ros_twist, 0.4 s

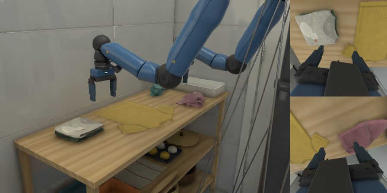R 532 -149 131, 0 0 -100, 0 -100 0, 94. L 525 364 157, 0 0 -100, 0 -100 0, 94. Base. Camera -429 1002 526, 70 -65 -31, -68 -74 2

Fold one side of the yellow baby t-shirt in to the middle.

right_twist: {linear: {x: 0.000, y: 0.000, z: 0.000}, angular: {x: 0.00, y: 0.00, z: 0.00}}
right_gripper: {position: 0.094}
left_twist: {linear: {x: 0.000, y: 0.000, z: 0.000}, angular: {x: 0.00, y: 0.00, z: 0.00}}
left_gripper: {position: 0.094}
cmd_vel: {linear: {x: 0.073, y: -0.034}, angular: {z: 0.065}}
